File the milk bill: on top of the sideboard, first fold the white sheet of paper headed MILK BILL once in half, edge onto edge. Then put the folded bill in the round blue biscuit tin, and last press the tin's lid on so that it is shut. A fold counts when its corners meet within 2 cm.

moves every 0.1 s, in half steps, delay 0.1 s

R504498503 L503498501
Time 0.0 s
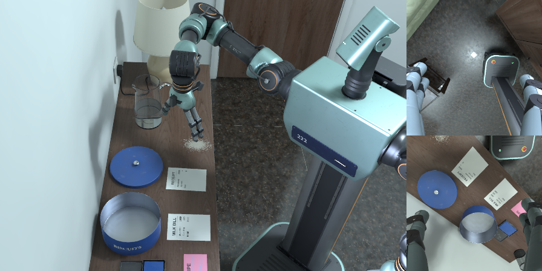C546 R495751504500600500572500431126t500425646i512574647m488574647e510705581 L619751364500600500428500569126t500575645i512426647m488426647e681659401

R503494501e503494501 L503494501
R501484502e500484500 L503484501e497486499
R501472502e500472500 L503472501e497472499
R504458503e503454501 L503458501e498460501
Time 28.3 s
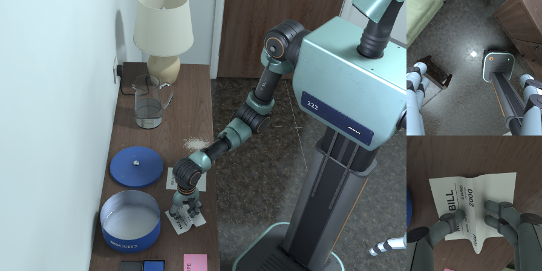C546 R502834475500600500589500546026t500478645i512522646m488522646e557765531 L619716363500600500428500569126t500575645i512426647m488426647e681625401

R499496503t500504499i500496499m500496499
R501494502t500505499
R501492502t500504499i500496499m500496499
R501490502
R501490502t500502500
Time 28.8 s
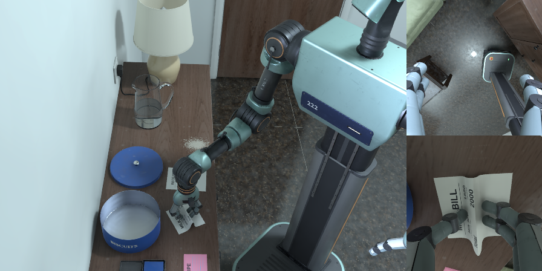C546 R502833475500600500589500546018t500483644i512518645m488518645e557765532 L619717363500600500428500569126t500575645i512426647m488426647e681625401

R501488502t500502500i500498500m500498500
R501486502t500502500m500498500
R499484503i500498500m500498500
R499484503t500502499i500498500m500498500
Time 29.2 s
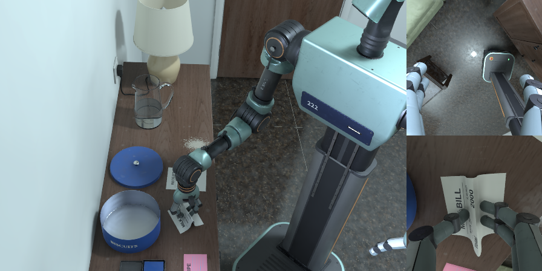C546 R502831475500600500589500546013t500485644i512516645m488516645e557765532 L619716363500600500428500569126t500575645i512426647m488426647e681625401

R501484502t500502500i500498500m500498500
R501484502
R501484502
R500484500t500502500i500498500m500498500
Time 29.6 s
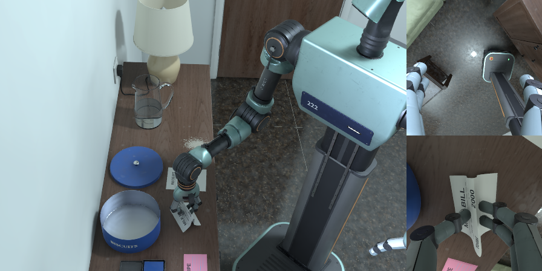C546 R502828475500600500589500546010t500487643i512514645m488514645e557765532 L619716363500600500428500569126t500575645i512426647m488426647e681625401

R501484502
R501486502i500498500m500498500
R501488502t500502500i500498500m500498500
R501490502
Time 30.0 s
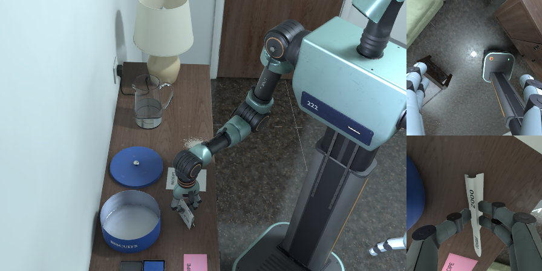C546 R502825475500600500589500546006t500489644i512512645m488512645e556765533 L619717363500600500428500569126t500575645i512426647m488426647e681625401

R501492502t500502500i500498500m500498500
Ri500498500m500498500
R501496502t500502500i500498500
Ri500498500m500498500
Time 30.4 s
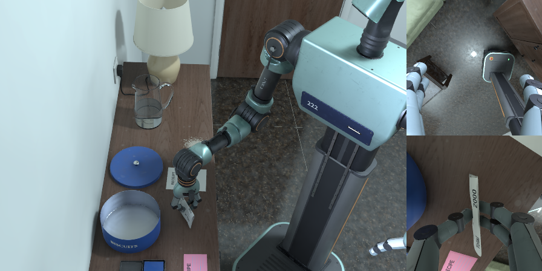C546 R502823475500600500589500546003t500490644i512510645m488510645e556765533 L619716363500600500428500569126t500575645i512426647m488426647e681625401

R501494502t500502500i500498500
R501492502i500498500m500498500
R501488502496500506500t500502500i500498500m500498500
R501486502493500512500t500502499m500498500
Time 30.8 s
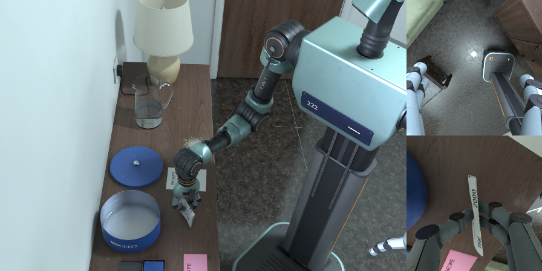C546 R502822475500600500589500546000t500492644i512508645m488508645e556765533 L619716363500600500428500569126t500575645i512426647m488426647e681625401

R501486502488500521500i500498500m500498500
R501486502486500529500t500503499
R501490502484500530500
R498494501482500531500i500498499m500498499
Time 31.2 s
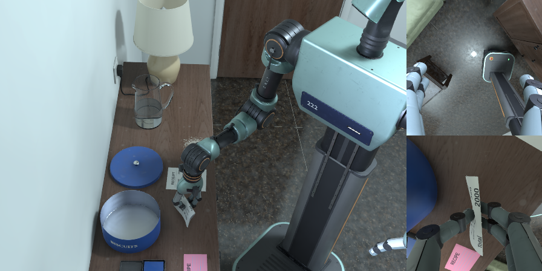C546 R501820475486599493588516546000t500493643i512507645m488507645e563765538 L619716363500600500428500569126t500575645i512426647m488426647e681625401

R498498501483500533500
R498502501483500533500t500501500i500498500m500498500
R498504501483500533500i500499500m500499500
R501506502482500531500
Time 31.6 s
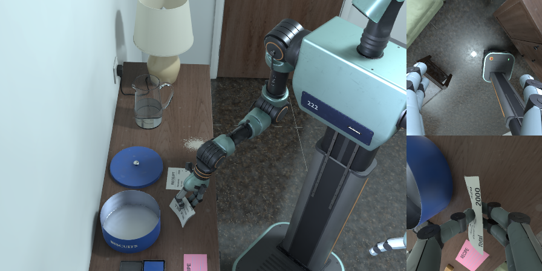C546 R500819474464591481581541542000t500493644i512507645m488507645e575765544 L619717363500600500428500569126t500575645i512426647m488426647e681625401

R502508504482500531500t500501500
R502508504483502533500t500500501i500499500m500500501
R502510504485502532500t500499500i500501500
R504512503486500529500t500499500
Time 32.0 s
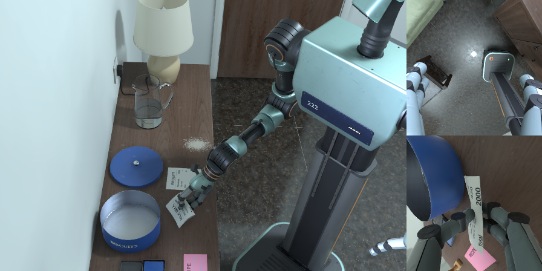C546 R500821474444577471569563536000t500493644i512507646m488507646e586762548 L619716363500600500428500569126t500575645i512426647m488426647e681625401

R507516505488498521500i500499500
R510518506493500512500i500499500
R512520507497500504500t500500501
R513518509500500496500
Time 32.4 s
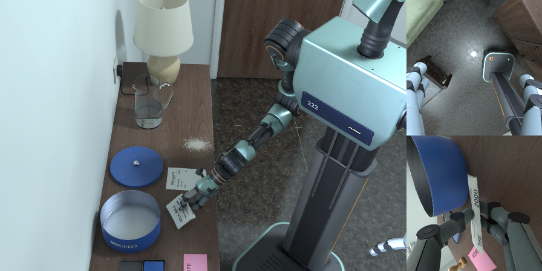C546 R501824475433565465558576530000t500492645i512507646m488507647e592760549 L619717363500600500428500569126t500575645i512426647m488426647e681625401

R512518510505500488500
R511516508511500481500
R507512505514500475500
R504508503516500470500
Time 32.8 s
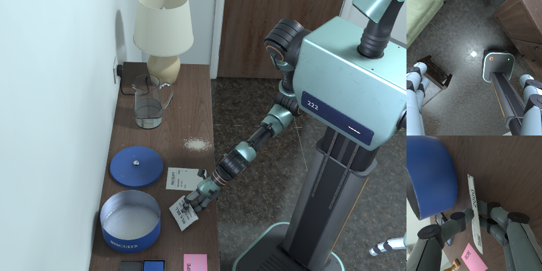C546 R503828476437571468563570533000t500491646i512507646m488507647e592760549 L619717363500600500428500569126t500575645i512426647m488426647e681625401

R501504502515500468500
R501502502515500468500
R501502502513500476500
hold
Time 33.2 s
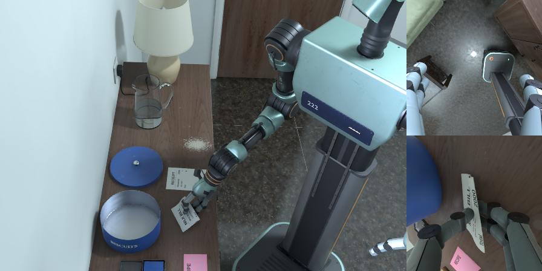C546 R504830476455586477577550540000t500491646i512507646m488507647e584763547 L619717363500600500428500569126t500575645i512426647m488426647e681625401

R504500503501500497500
hold
R501498502
R498498501499500498500
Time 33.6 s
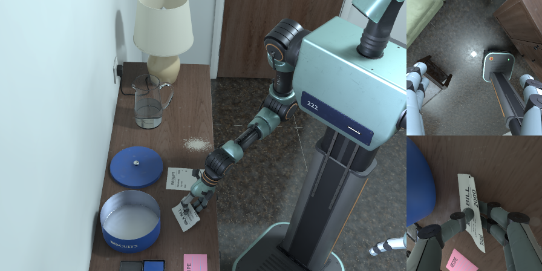C546 R505830477460589479579545541000t500491646i512507646m488507647e582763546 L619716363500600500428500569126t500575645i512426647m488426647e681625401

R498500501505500488500t500497500i500503501m500503500
R499504503513500476500t500490500i500511501m500511500
R501506502518500469500t500484500i500517501m500516500
R504506503517500467500t500485500i500515500m500515500
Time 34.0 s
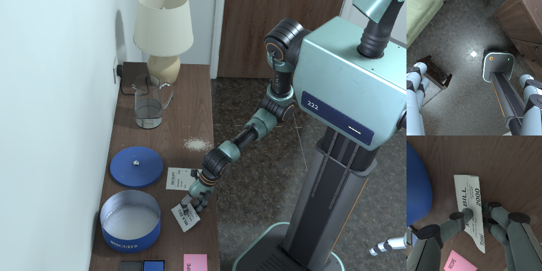C546 R505831477467593483583537543005t500488646i512510647m488510647e577764544 L619717363500600500428500569126t500575645i512426647m488426647e681625401

R504504504517500467500m500510500
R504504504517498467500
R504504504516498470500
R504504504514500473500
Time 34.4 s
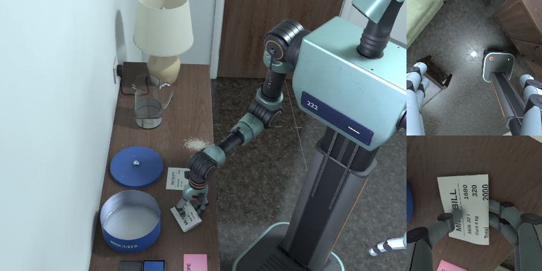C546 R506832477490599495588511546033t500474646i512524647m488525647e566766538 L619717363500600500428500569126t500575645i512426647m488426647e681625401

R504502504510500479500
R506502504505500488500
R506500504504500494500
hold
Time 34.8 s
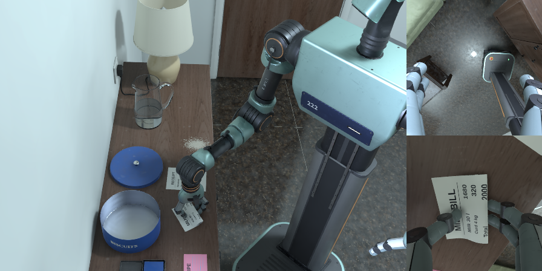C546 R507833478505600503588494546034t500473646i512525647m488525647e559765533 L619717363500600500428500569126t500575645i512426647m488426647e681625401

hold
R501500502
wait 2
R507500505t500493500i500507500m500506500
R511500508t500489500i500510500m500509500
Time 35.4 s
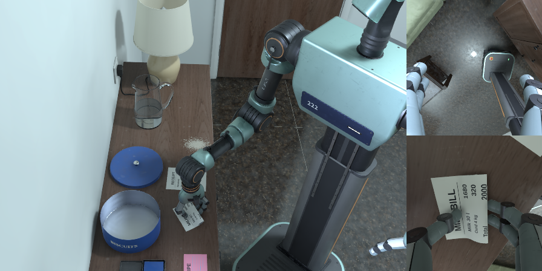C546 R508833478506600504588493546034t500473646i512525647m488525647e559765533 L619717363500600500428500569126t500575645i512426647m488426647e681625401

R511500508t500488500
R507500505t500490500i500505500
R504500504
hold
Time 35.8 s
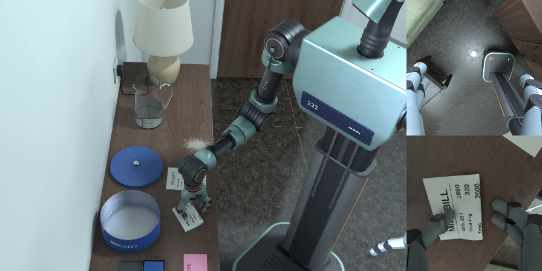C546 R510833479506600503588493546054t500463645i512534647m488533647e561766534 L619716364500600500428500569126t500575645i512426647m488426647e681625401

Rt500498500
Rt500499500
R498498501501500497500t500502500i500496500m500495500
R495494498507500488500t500511500i500488500m500488500
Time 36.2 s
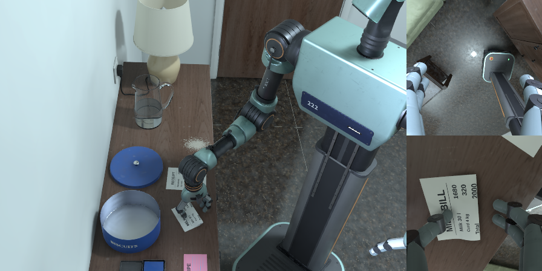C546 R510833479506600503588493546056t500460645i512534647m488534647e561766534 L619717363500600500428500569126t500575645i512426647m488426647e681625401

R488490495513500476500t500512500i500488500m500488500
R486490494516500470500t500512500i500493500m500494500
R486492494516500470500t500510500i500495500m500495500
R489494496513500478500t500503499i500496499m500496499
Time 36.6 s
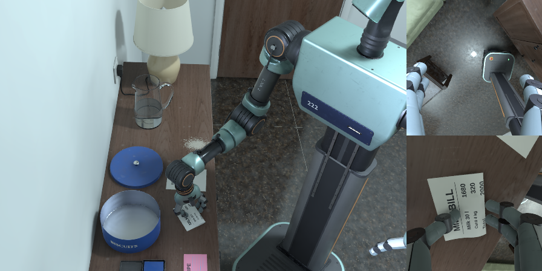C546 R508832478523596512586474545034t500473645i512524647m488523647e552764528 L619717363500600500428500569126t500575645i512426647m488426647e681625401

R492494497507500488500t500502500i500497500m500497500
R496498500502500495500t500502500
R496500500t500505499i500497499m500497499
R496502500t500500501i500499500m500499500
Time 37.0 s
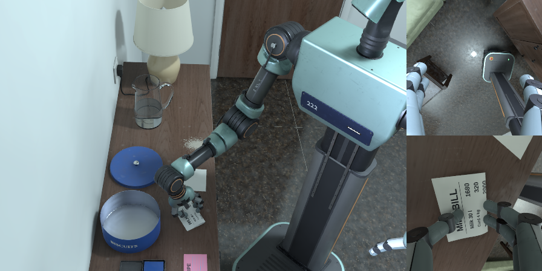C546 R506831478532593517583464543027t500477645i512521647m488520647e545762522 L619716363500600500428500569126t500575645i512426647m488426647e681625401

R495500498t500501500i500501500m500501500
R496500497t500500501
R497500499501500502500i500501500m500501500
R501502502497500508500
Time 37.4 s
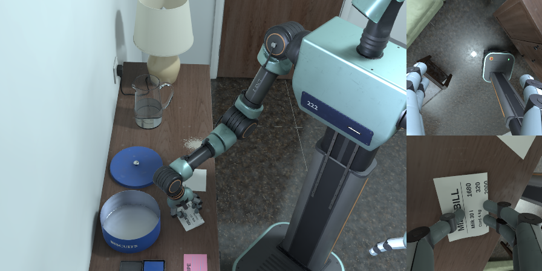C546 R505831477532593517583464543025t500478645i512521647m488520646e544762520 L619717363500600500428500569126t500575645i512426647m488426647e681625401

R504502503492500515500
R507502505487500522500
R507504505485500528500
R507506505482500531500
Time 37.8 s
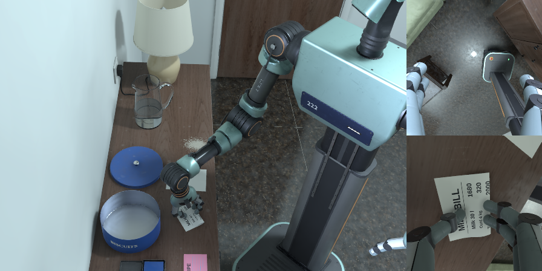C546 R506832477520597511586478545025t500479646i512521646m488520646e549764525 L619716363500600500428500569126t500575645i512426647m488426647e681625401

R504508504482500531500
R504508504485500528500
R504508504488500521500t500499500
R502506504493500512500
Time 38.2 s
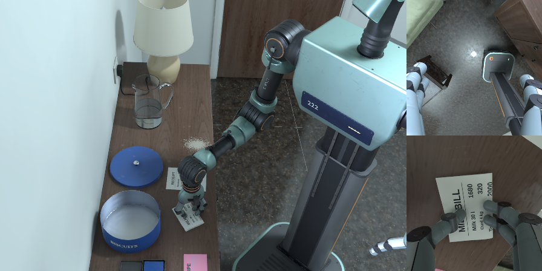C546 R506834477499600500589501546024t500479645i512521646m488520646e560766534 L619716364500600500428500569126t500575645i512426647m488426647e681625401

R501508502
Ri500501501m500501501
R498506501
R498500501502500495500m500502501
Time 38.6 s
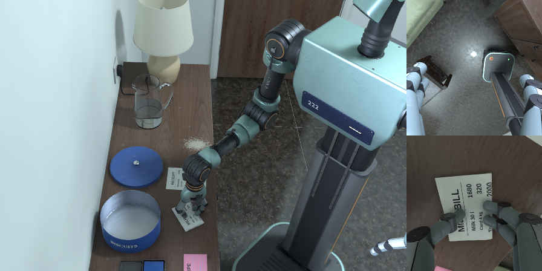C546 R506834477495600498588505546024t500478646i512520646m488520646e563766536 L619717363500600500428500569126t500575645i512426647m488426647e681625401

R498490501505500491500
R498478501i500501501
R499468503501500497500
R502466504m500499500
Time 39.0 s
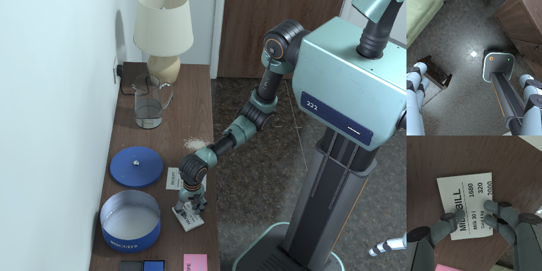C546 R506831477499600500589501547026t500478646i512521647m488521647e561766535 L619717363500600500428500569126t500575645i512426647m488426647e681625401

R502466504i500499500
R501478502
hold
hold
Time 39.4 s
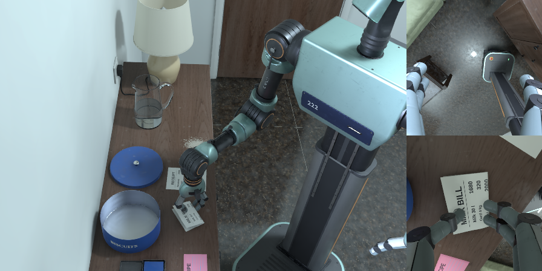C546 R506825478500600500589500546025t500478646i512521647m488520647e561765536 L619716364500600500428500569126t500575645i512426647m488426647e681625401

hold
R497500517500498500500t500503500i500497500m500498500
R494500532500496500500t500503499i500496499m500498499
R491500540500494500500t500502500i500498500m500498500
